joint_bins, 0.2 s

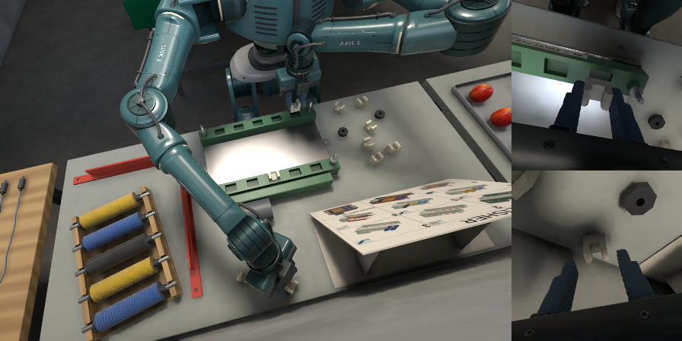R joints 82 27 -96 57 -87 54 -16, 662 -161 883, 32 26 -91, -70 71 -5, 46. L joints 96 7 -104 134 85 -76 -53, 201 1 924, 1 -1 -100, 0 100 -1, 29. Torso joints 402. Base. Camera 690 -198 1491, -46 5 -89, 23 97 -7

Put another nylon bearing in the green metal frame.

126 124 128 122 128 127 128 107 126 131 125 128 126 130 123 41 128 128 128 128
